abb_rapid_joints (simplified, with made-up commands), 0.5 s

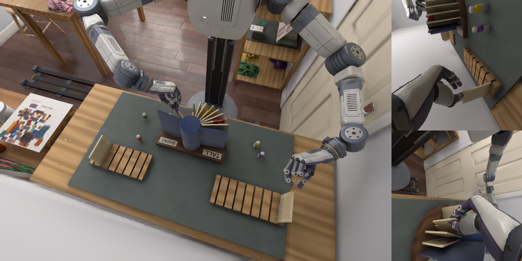R joints 84 48 -95 98 133 -58 -110, 499 -89 1012, 28 40 -88, -70 71 10, 0, tips 15 39 124, 24 52 126, 7 54 125, -10 43 56, -22 42 51. L joints 51 60 -49 66 131 -49 -142, 692 412 1017, 86 -7 -51, 8 100 -1, 15, tips 15 -32 125, 24 -62 126, 6 -62 125, -10 -40 66, -21 -39 60. Torso joints 756. Base. Camera 910 128 1678, -43 -13 -89, -27 96 -1
T_ROB_R: MoveAbsJ [84.2,47.7,-94.9,97.8,132.6,-57.6,-110.5], v10, fine, tool0;
T_ROB_R: g_MoveTo 0.0;
T_ROB_R: Set_thumb [14.5,38.6,124.2];
T_ROB_R: Set_index [24.4,52.5,126.0];
T_ROB_R: Set_middle [6.7,54.3,125.2];
T_ROB_R: Set_ring [-10.4,43.1,55.7];
T_ROB_R: Set_little [-21.9,41.6,50.6];
T_ROB_L: MoveAbsJ [50.6,59.7,-49.0,66.3,131.1,-48.8,-141.7], v10, fine, tool0;
T_ROB_L: g_MoveTo 15.3;
T_ROB_L: Set_thumb [14.9,-31.7,124.7];
T_ROB_L: Set_index [23.5,-61.8,125.7];
T_ROB_L: Set_middle [6.0,-62.2,125.4];
T_ROB_L: Set_ring [-9.7,-40.2,66.1];
T_ROB_L: Set_little [-21.2,-38.7,59.6];
Set_torso [755.8];
Set_base [0.0,0.0,0.0];

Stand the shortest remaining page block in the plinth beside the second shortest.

T_ROB_R: MoveAbsJ [83.2,47.2,-96.1,96.5,133.6,-56.3,-112.4], v30, fine, tool0;
T_ROB_R: g_MoveTo 0.5;
T_ROB_R: Set_thumb [18.0,56.6,117.2];
T_ROB_R: Set_index [21.4,42.3,122.1];
T_ROB_R: Set_middle [5.9,47.0,121.6];
T_ROB_R: Set_ring [-10.6,43.5,55.4];
T_ROB_R: Set_little [-21.2,40.7,51.1];
T_ROB_L: MoveAbsJ [50.5,59.7,-49.0,66.4,131.2,-48.7,-141.7], v10, fine, tool0;
T_ROB_L: g_MoveTo 15.6;
T_ROB_L: Set_thumb [15.0,-31.9,124.7];
T_ROB_L: Set_index [23.5,-61.9,125.7];
T_ROB_L: Set_middle [6.0,-62.8,125.4];
T_ROB_L: Set_ring [-9.7,-39.9,65.5];
T_ROB_L: Set_little [-21.0,-38.7,59.7];
